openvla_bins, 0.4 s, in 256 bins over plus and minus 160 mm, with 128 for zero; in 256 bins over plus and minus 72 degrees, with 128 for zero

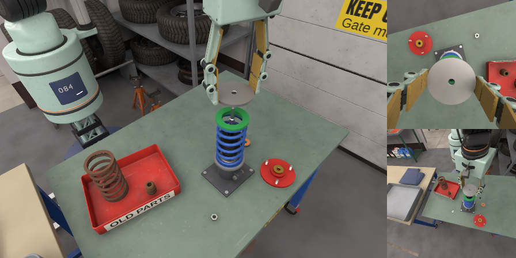R 95 -94 528, 6 71 71, -95 26 -18, 91. Camera 665, -6 -70 -71

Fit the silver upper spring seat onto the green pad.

129 136 137 128 128 128 117
